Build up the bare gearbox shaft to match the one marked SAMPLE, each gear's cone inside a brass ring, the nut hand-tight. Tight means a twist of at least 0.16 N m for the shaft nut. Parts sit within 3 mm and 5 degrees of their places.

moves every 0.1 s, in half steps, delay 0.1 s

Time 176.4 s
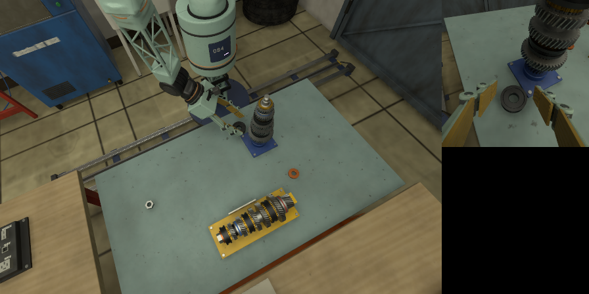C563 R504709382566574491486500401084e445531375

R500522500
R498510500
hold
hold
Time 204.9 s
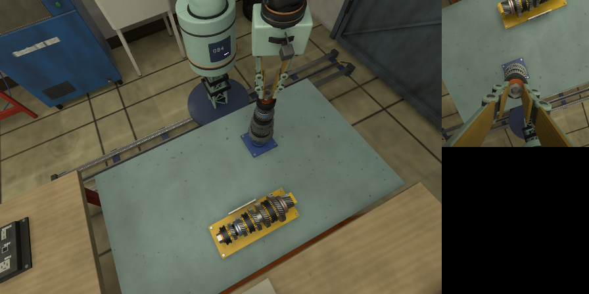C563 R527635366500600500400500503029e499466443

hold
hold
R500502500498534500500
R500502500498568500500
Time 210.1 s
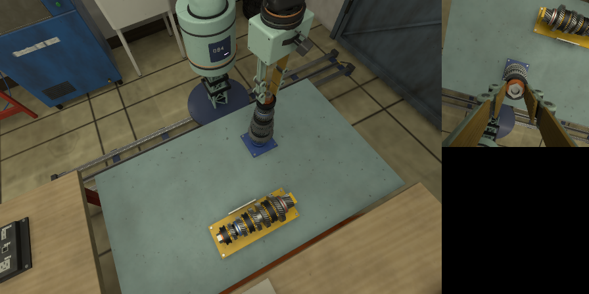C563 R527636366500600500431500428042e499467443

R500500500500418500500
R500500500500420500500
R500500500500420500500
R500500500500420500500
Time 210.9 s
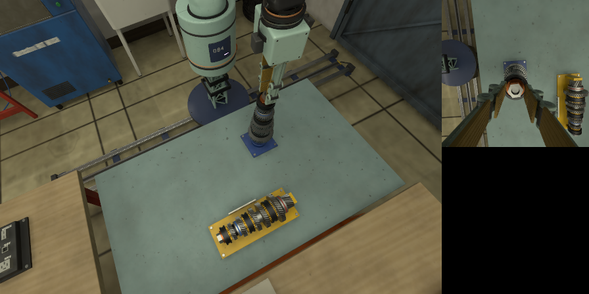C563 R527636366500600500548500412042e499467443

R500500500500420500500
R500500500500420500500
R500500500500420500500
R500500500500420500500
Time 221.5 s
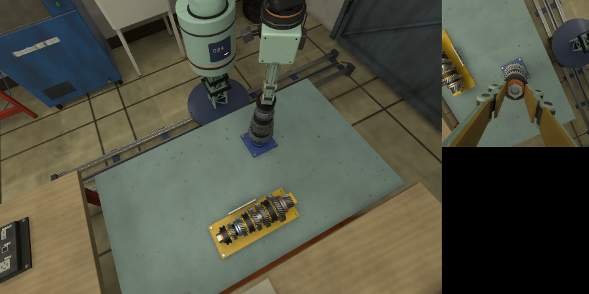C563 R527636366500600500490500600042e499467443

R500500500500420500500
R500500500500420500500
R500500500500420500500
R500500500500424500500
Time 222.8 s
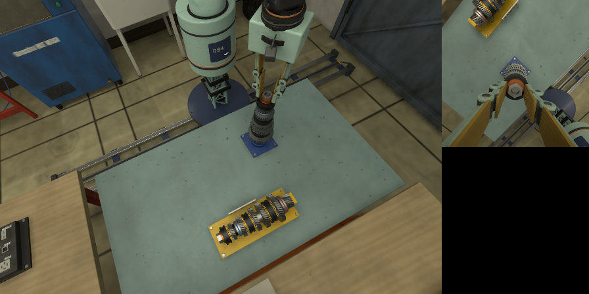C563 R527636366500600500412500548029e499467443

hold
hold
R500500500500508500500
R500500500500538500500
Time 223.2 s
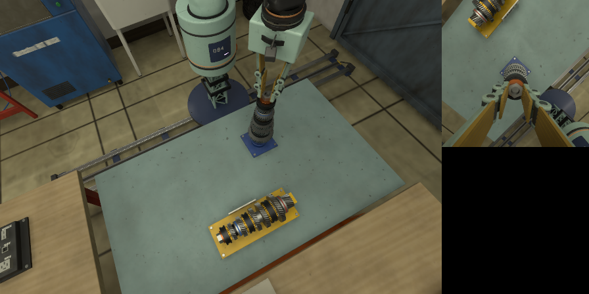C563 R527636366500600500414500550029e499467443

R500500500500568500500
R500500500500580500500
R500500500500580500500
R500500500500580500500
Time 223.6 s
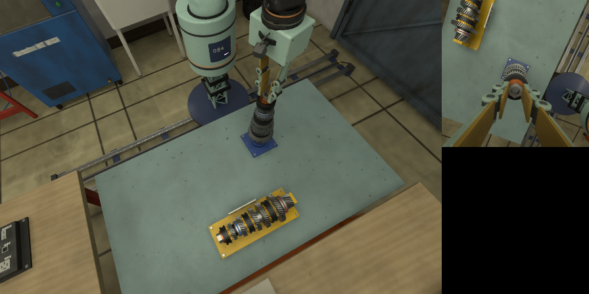C563 R527636366500600500454500589029e499467443

R500500500500580500500
R500500500500580500500
R500500500500580500500
R500500500500580500500
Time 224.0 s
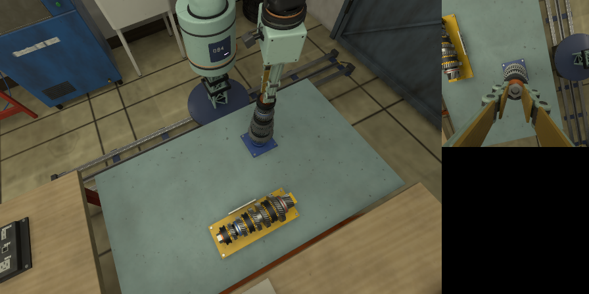C563 R527636366500600500515500599029e499467443

R500500500500580500500
R500500500500582500500
R500500500500580500500
R500500500500580500500
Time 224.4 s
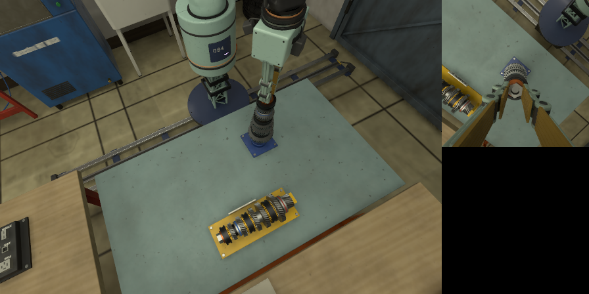C563 R527636366500600500570500572029e499467443

R500500500500580500500
R500500500500580500500
R500500500500582500500
R500500500500582500500
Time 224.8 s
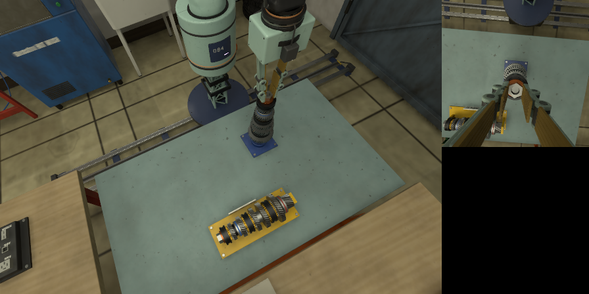C563 R527636366500600500599500517029e499467443

R500500500500580500500
R500500500500580500500
R500500500500580500500
R500500500500580500500
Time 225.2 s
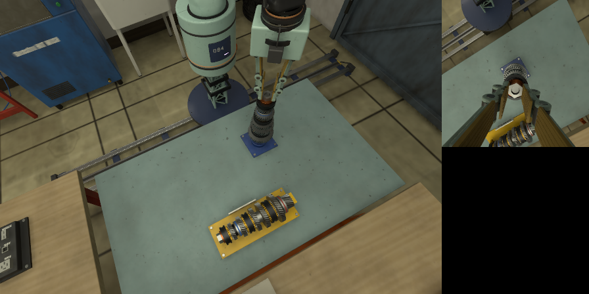C563 R527636366500600500593500463029e499467443

R500500500500580500500
R500500500500580500500
R500500500500580500500
R500500500500580500500
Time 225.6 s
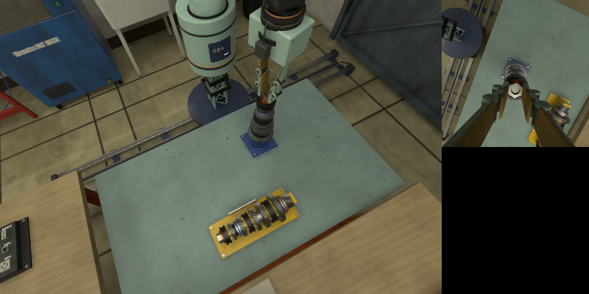C563 R527636366500600500554500416029e499467443

R500500500500580500500
R500500500500580500500
R500500500500580500500
R500500500500582500500
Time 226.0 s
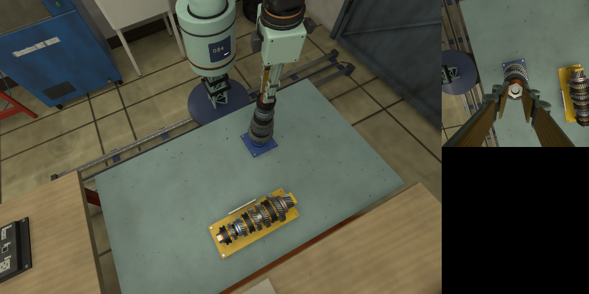C563 R527637366500600500487500401029e499467443

R500500500500580500500
R500500500500580500500
R500500500500580500500
R500500500500570500500
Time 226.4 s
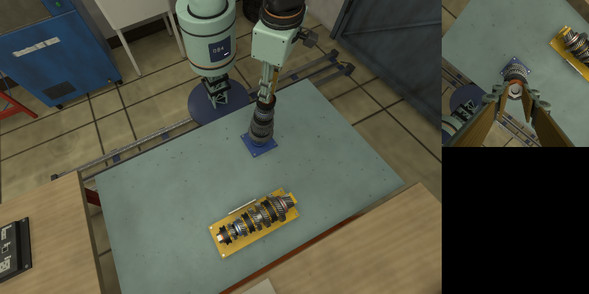C563 R527637366500600500431500427029e499467443

R500500500500554500500
R500500500500532500500
R500500500500512500500
hold
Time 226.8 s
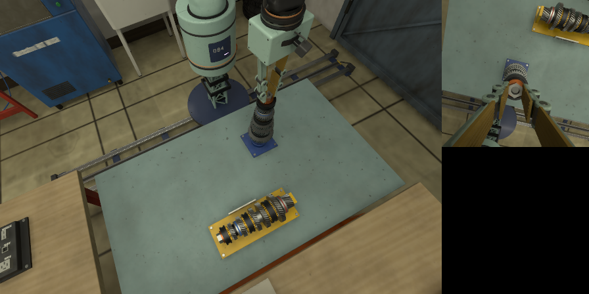C563 R527637366500600500414500448029e499467443

hold
R500500500500500500513
hold
hold
hold
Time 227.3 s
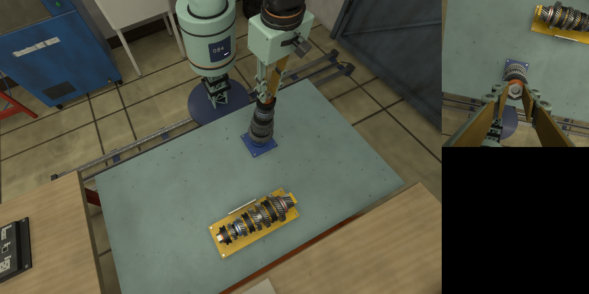C563 R527637366500600500414500448042e499467443

hold
hold
R500500500500492500500
R500500500500462500500
R500500500500432500500
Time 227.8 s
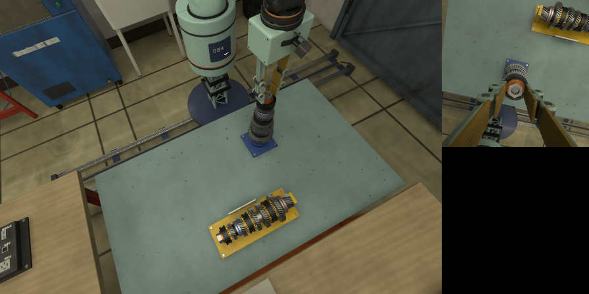C563 R527637366500600500418500443042e499467443

R500500500500420500500
R500500500500418500500
R500500500500418500500
R500500500500420500500
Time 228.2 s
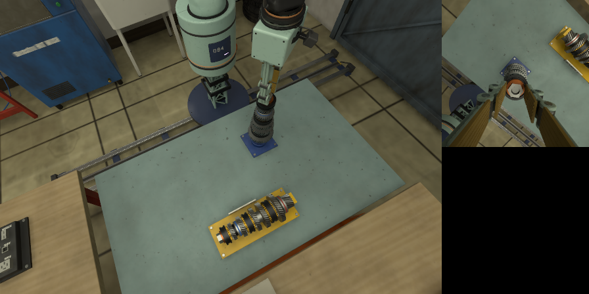C563 R527637366500600500473500404042e499467443

R500500500500420500500
R500500500500420500500
R500500498500420500500
R500500498500420500500
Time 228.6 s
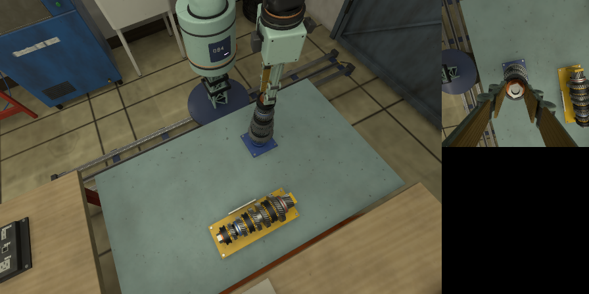C563 R527637366500600500527500404042e499467443

R500500500500420500500
R500500502500420500500
R500500500500420500500
R500500500500420502500
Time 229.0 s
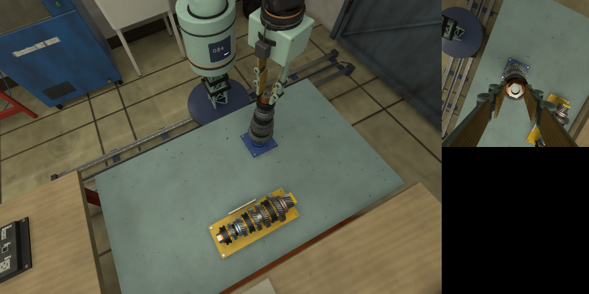C563 R527637366500600500578500437042e499467443

R500500500500420502500
R502500500500420500500
R500500500500420500500
R500500500500420500500
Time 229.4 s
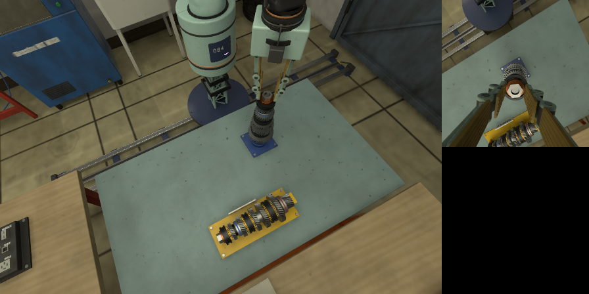C563 R527637366500600500600500502042e499467443

R500500500500418500500
R498500498500418500500
R500500500500420500500
R500500500500420500500
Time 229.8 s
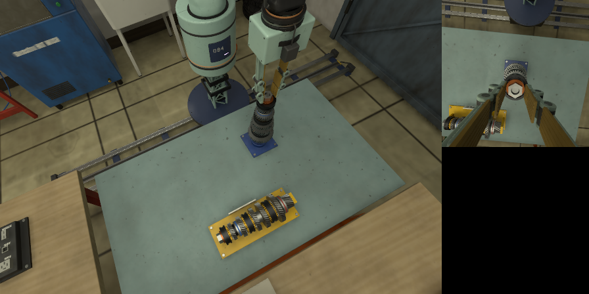C563 R527637366500600500584500555042e499467443

R500500500500420500500
R500500500500420500500
R500500500500420500500
R500500500500420500500
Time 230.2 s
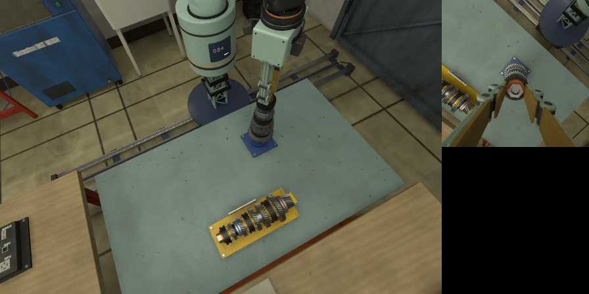C563 R527637366500600500529500596042e499467443

R500500500500420500500
R500500500500420500500
R500500500500420500500
R500500500500420500500
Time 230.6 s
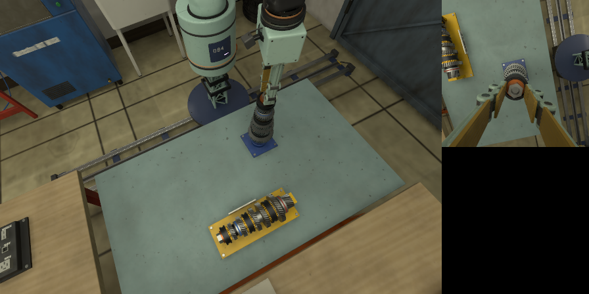C563 R527637366500600500475500597042e499467443

R500500500500420500500
R500500500500420500500
R500500500500430500500
R500500500500446500500
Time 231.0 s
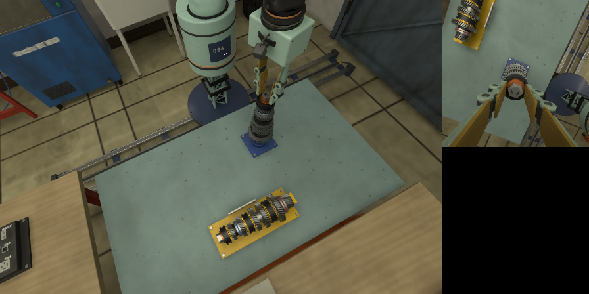C563 R527637366500600500424500565042e499467443

R500500500500468500500
hold
hold
R500500500500500500476
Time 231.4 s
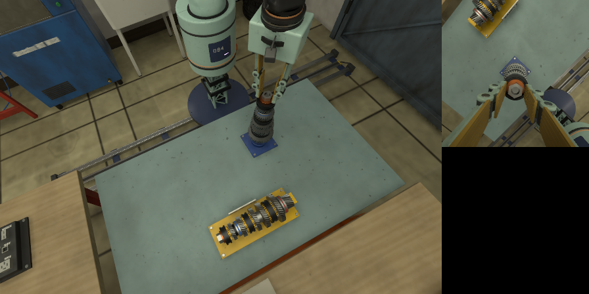C563 R527637366500600500412500548042e499467442

hold
hold
hold
hold
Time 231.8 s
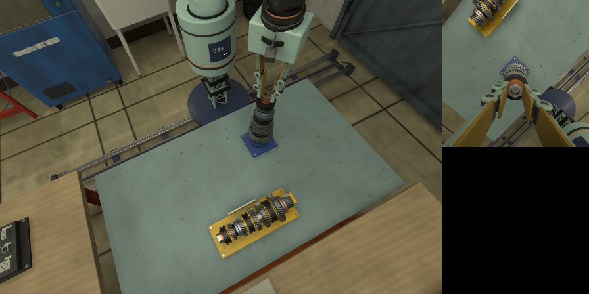C563 R527637366500600500412500548029e499467443

hold
hold
R500500500500522500500
R500500500500556500500
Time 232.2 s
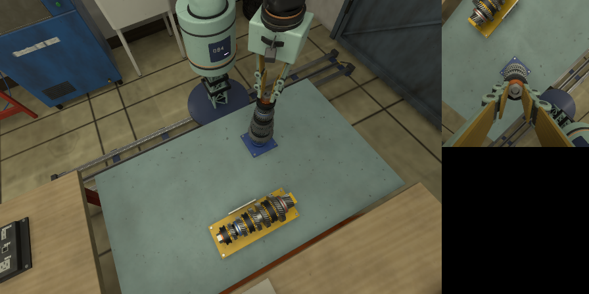C563 R527637366500600500419500559029e499467443

R500500500500576500500
R500500500500580500500
R500500500500580500500
R500500500500580500500
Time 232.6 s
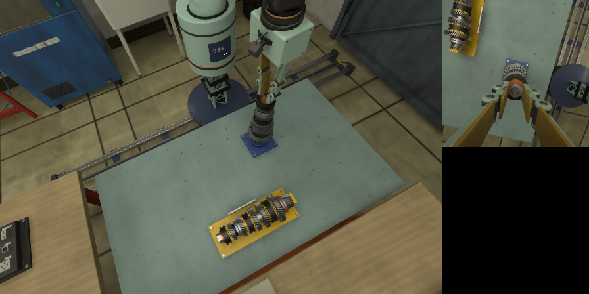C563 R527637366500600500461500592029e499467443

R500500500500582500500
R500500500500580500500
R500500500500580500500
R500500500500580500500
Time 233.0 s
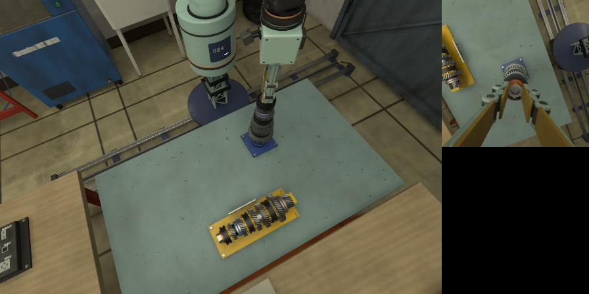C563 R527637366500600500522500597029e499467443

R500500500500580500500
R500500500500580500500
R500500500500582500500
R500500500500582500500
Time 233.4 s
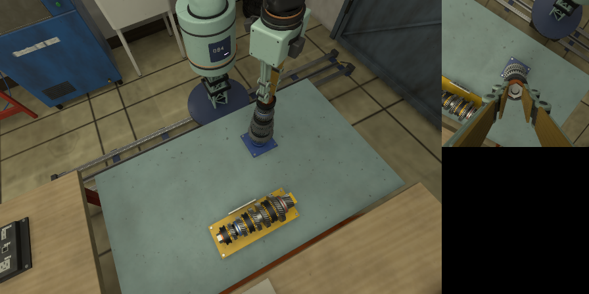C563 R527637366500600500580500560029e499467443

R500500500500580500500
R500500500500580500500
R500500500500580500500
R500500500500580500500
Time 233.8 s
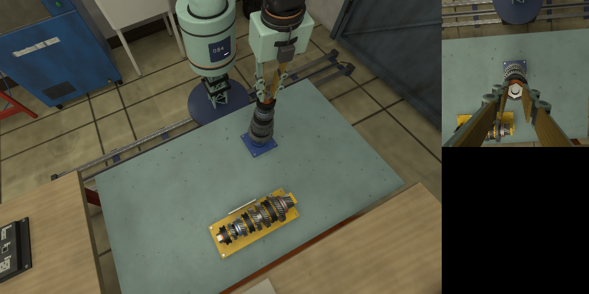C563 R527637366500600500600500509029e499467443

R500500500500580500500
R500500500500582500500
R500500500500582500500
R500500500500580500500
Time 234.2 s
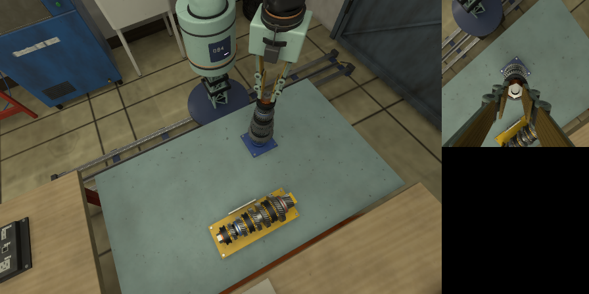C563 R527637366500600500582500442029e499467443

R500500500500580500500
R500500500500580500500
R500500500500580500500
R500500500500580500500
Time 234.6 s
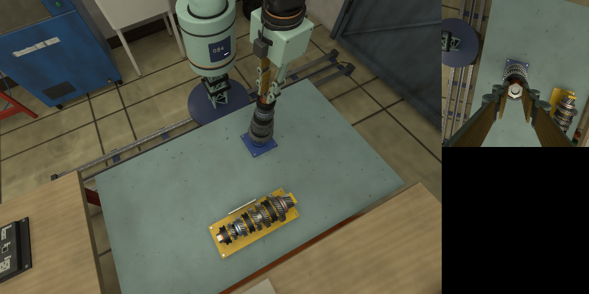C563 R527637366500600500533500406029e499467442

R500500500500580500500
R500500500500580500500
R500500500500580500500
R500500500500580500500
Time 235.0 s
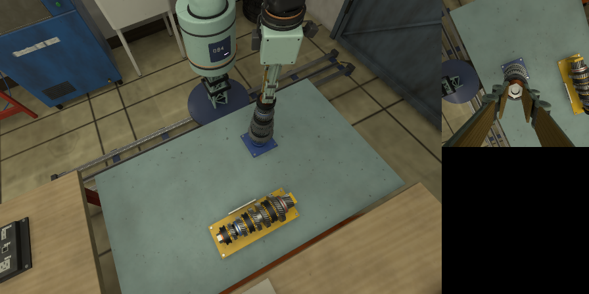C563 R527637366500600500479500402029e499467442

R500500500500580500500
R500500500500582500500
R500500500500578500500
R500500500500562500500
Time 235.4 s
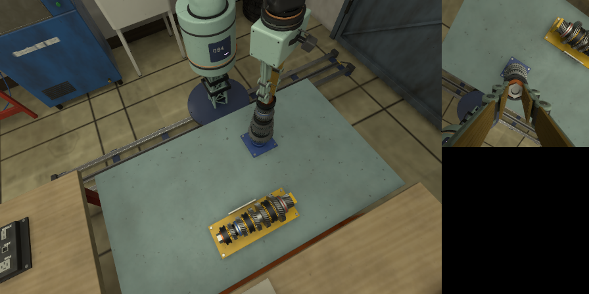C563 R527637366500600500423500437029e499467442

R500500500500542500500
R500500500500520500500
R500500500500506500500
hold
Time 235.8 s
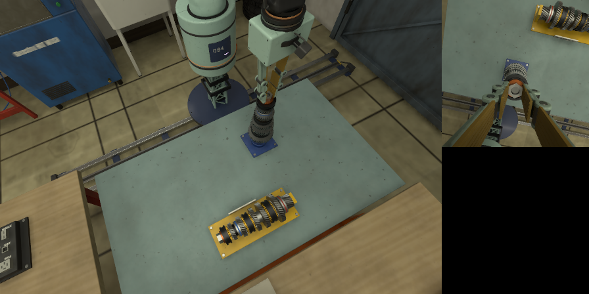C563 R527637366500600500415500448029e499467442

hold
R500500500500500500513
hold
hold
hold
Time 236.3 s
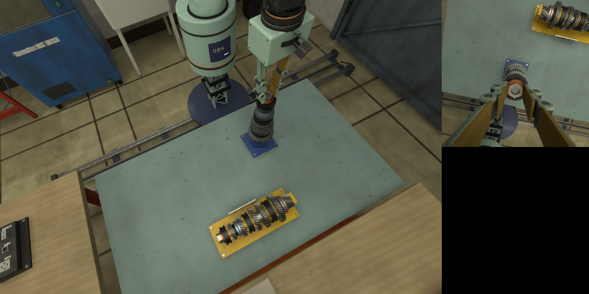C563 R527637366500600500415500448042e499467442

R500500500500492500500
R500500500500462500500
R500500500500434500500
R500500500500422500500
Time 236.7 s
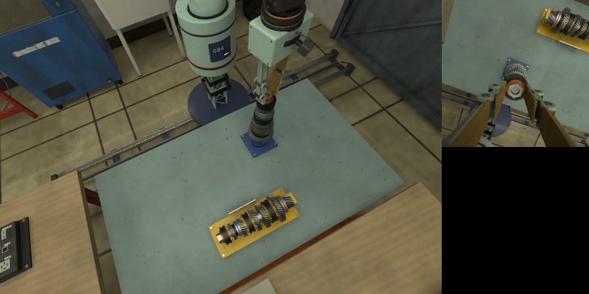C563 R527637366500600500432500427042e499467442

R500500500500420500500
R500500500500420500500
R500500500500420500500
R500500500500420500500
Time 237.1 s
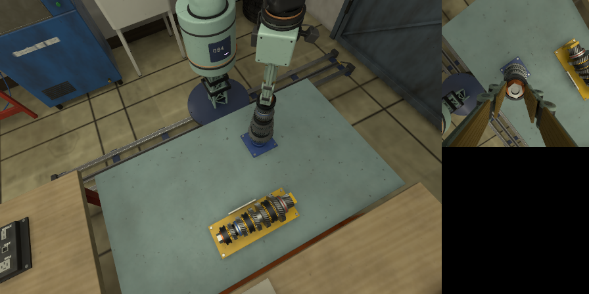C563 R527637366500600500495500400042e499467442

R500500500500420500500
R500500500500420500500
R500500500500420500500
R500500500500420500500
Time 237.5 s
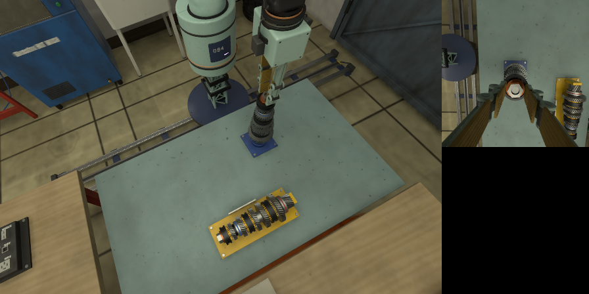C563 R527637366500600500547500412042e499467443

R500500500500420500500
R500498500500420500500
R500498500500420500500
R500500500500422500500
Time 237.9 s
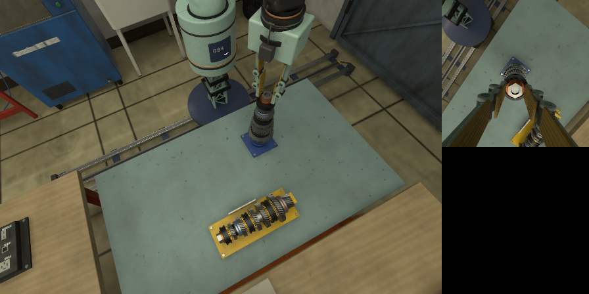C563 R527637366500600500590500456042e499467443

R500502500500422500500
R500500500500420500500
R500500500500420500500
R500500500500420502500
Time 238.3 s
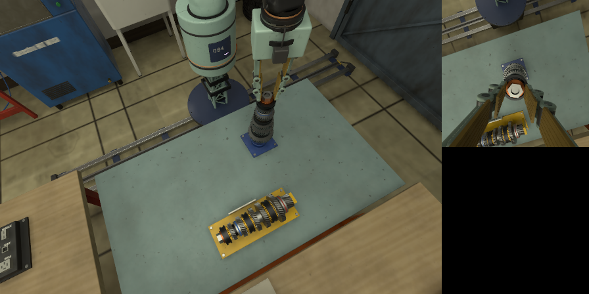C563 R527637366500600500597500524042e499467443

R500500500500420502500
R500500500500420500500
R500500500500422500500
R500500500500422500500
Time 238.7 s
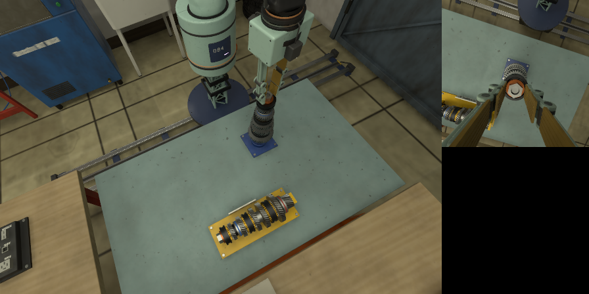C563 R527637366500600500565500576042e499467443

R500500500500420500500
R500500498500420500500
R500500500500424500500
R500500500500440500500
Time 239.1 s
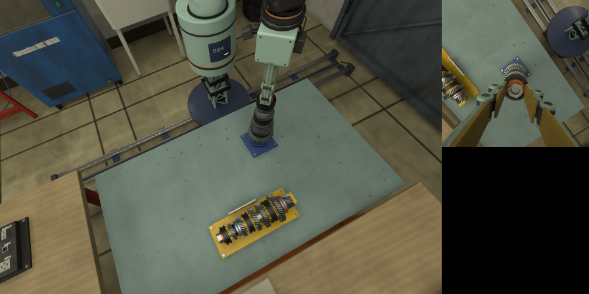C563 R527637366500600500518500598042e499467442

R500500500500458500500
R500500500500478500500
hold
hold
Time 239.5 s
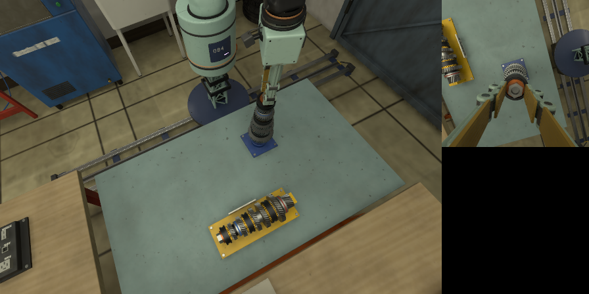C563 R527637366500600500497500600042e499467443

R500500500500502500476
hold
hold
hold
hold
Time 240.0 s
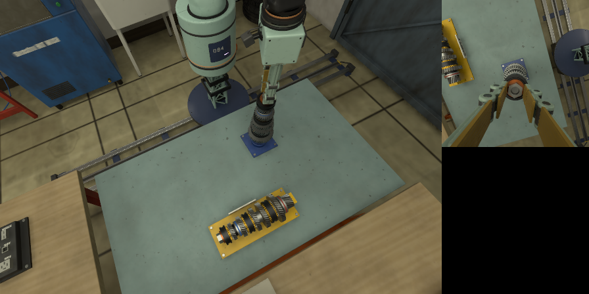C563 R527637366500600500498500600029e499467443

R500500500
R500500500500508500500
R500500500500536500500
R500500500500566500500
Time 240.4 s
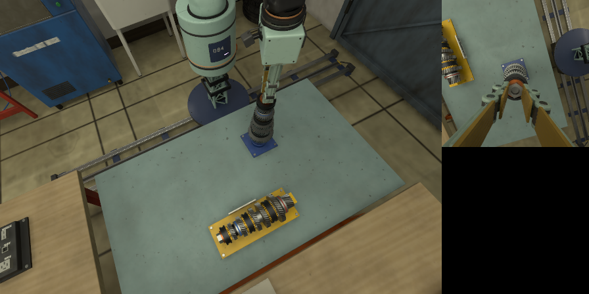C563 R527637366500600500510500599029e499467443

R500500500500578500500
R500500500500578500500
R500500500500578500500
R500500500500578500500
